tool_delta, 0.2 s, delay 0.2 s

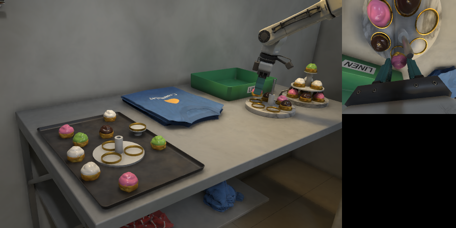R 381 338 1202, -14 99 4, -30 0 -95, 41. Base. Camera 410, 2 36 93, 100 -5 0

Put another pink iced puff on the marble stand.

R502500512500500500498 B500500500
